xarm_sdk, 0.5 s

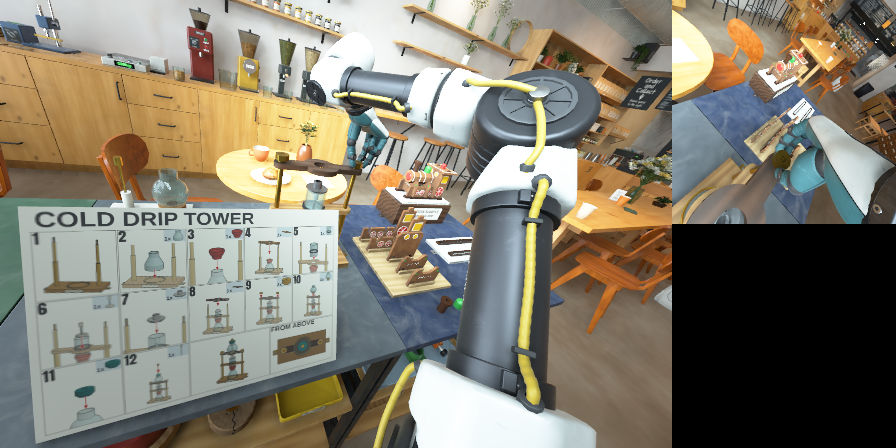R 435 -636 1069, -1 -1 -100, -31 -95 1, 20, tips 9 29 123, 24 63 125, 7 66 125, -10 40 60, -21 40 54. Base. Head -57 23. Camera 179 -83 1239, 37 -77 -51, -81 -54 23
arm.set_servo_cartesian([435.1, -635.8, 1068.5, 179.5, 0.1, -17.9])
arm.set_gripper_position(179)
arm.move_thumb(9.4, 29.2, 123.4)
arm.move_index(23.8, 63.1, 125.3)
arm.move_middle(7.1, 65.7, 125.3)
arm.move_ring(-9.8, 40.1, 59.7)
arm.move_little(-21.3, 39.9, 53.6)
base.move(0.0, 0.0, 0.0)
head.move(-57.3, 22.8)

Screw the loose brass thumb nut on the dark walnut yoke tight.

arm.set_servo_cartesian([437.0, -637.9, 1068.8, 179.5, 0.1, -54.1])
arm.set_gripper_position(25)
arm.move_thumb(23.3, 61.3, 110.2)
arm.move_index(21.3, 47.4, 119.5)
arm.move_middle(5.6, 46.0, 116.3)
arm.move_ring(-9.8, 41.2, 57.0)
arm.move_little(-21.3, 41.0, 51.4)
base.move(0.1, 0.0, 0.0)
head.move(-57.2, 22.8)
